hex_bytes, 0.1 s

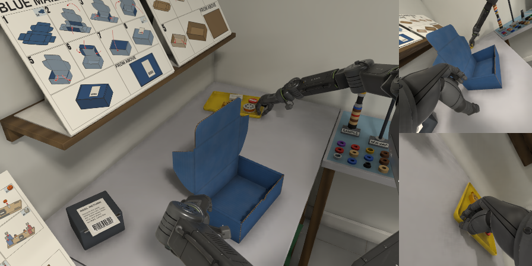R 285 731 1299, -14 96 23, -93 -21 30, 0, tips 13 37 103, 20 49 105, 5 50 105, -8 34 55, -18 33 50. L 19 597 540, 19 95 24, -7 26 -96, 60, tips 13 -3 104, 18 -75 105, 3 -76 105, -11 -77 102, -23 -78 91. Base. Camera 1507, 0 54 84, 100 0 0

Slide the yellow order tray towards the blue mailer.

8847C07DF805805807FFF80984C7CB7F57D97ED7FF7D97EE8008008007FF8007F4800800800800800800419800800800800800800800800800800800800800800800800800800
